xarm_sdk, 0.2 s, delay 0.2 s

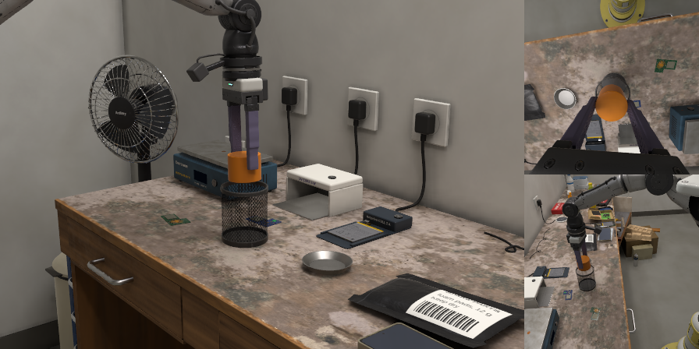R 491 315 146, 3 -5 -100, -53 84 -6, 55. Camera 646 -822 448, -11 96 -28, 99 11 0
arm.set_servo_cartesian([490.6, 315.5, 145.7, -176.5, 0.1, -147.8])
arm.set_gripper_position(585)

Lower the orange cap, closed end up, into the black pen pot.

arm.set_servo_cartesian([493.1, 310.5, 118.2, -174.2, 0.0, -147.8])
arm.set_gripper_position(561)
